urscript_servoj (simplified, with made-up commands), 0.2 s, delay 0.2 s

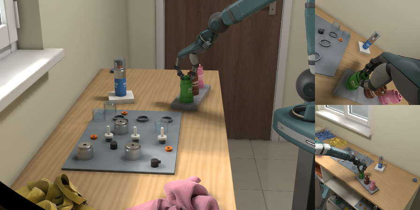R joints 57 -2 125 20 0, 323 -373 925, 0 0 -100, 55 -84 0, 25, tips 14 26 125, 24 64 125, 6 68 125. Torso joints 473. Base. Camera 1145 991 1411, -42 -83 -35, -89 46 -1
servoj([0.9895, -0.0324, 2.1865, 0.3404, 0.0042])
rq_move(189)
set_thumb([0.014, 0.026, 0.125])
set_index([0.024, 0.064, 0.125])
set_middle([0.006, 0.068, 0.125])
set_torso([0.473])
set_base([0.000, 0.000, 0.0000])

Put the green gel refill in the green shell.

servoj([0.9848, -0.0573, 2.1545, 0.3977, 0.0010])
rq_move(140)
set_thumb([0.015, 0.019, 0.125])
set_index([0.023, 0.081, 0.125])
set_middle([0.006, 0.075, 0.125])
set_base([0.000, 0.000, -0.0003])
